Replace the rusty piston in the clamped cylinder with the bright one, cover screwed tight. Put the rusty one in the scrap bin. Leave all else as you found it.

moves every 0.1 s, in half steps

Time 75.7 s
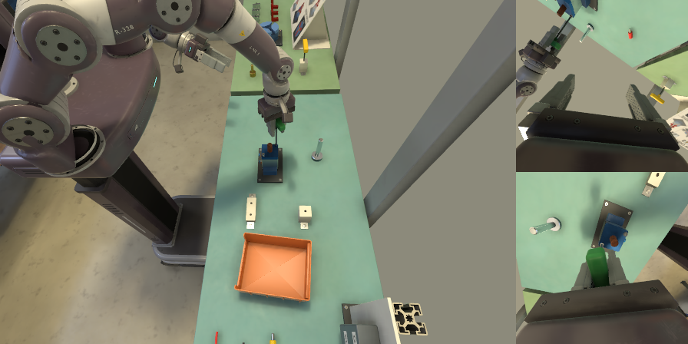C558 R503649380500600499416500446023e460542358 L465628438586543474506542591094e422537470

R498502498502388500500
R498502498500386500500
R498502498500386500500
R498500498502396500500
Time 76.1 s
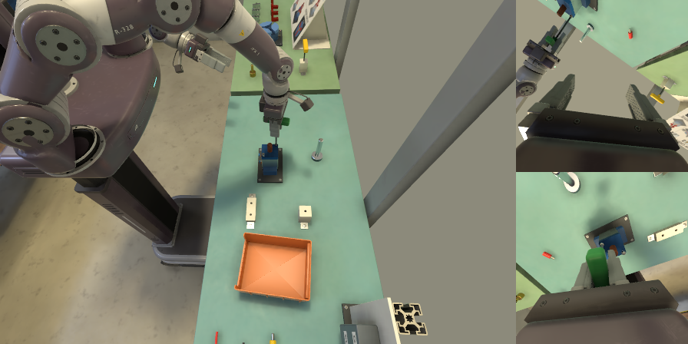C558 R503649380500600499482499402023e460542358 L465628438586543474506542591094e422537470

R498496498502434500500
R498490498500482500500
R498490498500540500500
R496492498502586500500
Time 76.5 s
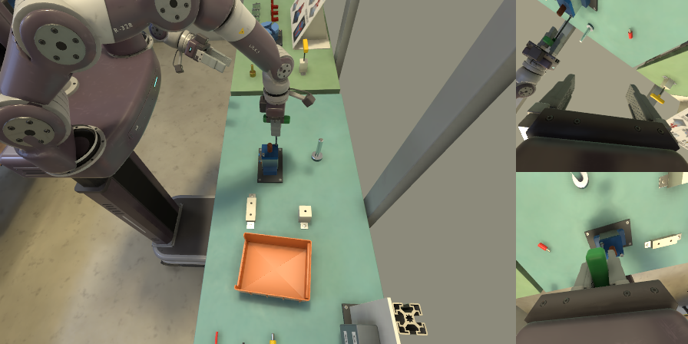C558 R503648380500600500479500402023e459541358 L465628438586543474506542591094e422537470

R496498498500606500500
R500498498500610500500
R500498500500610498500
R498498498500610500500
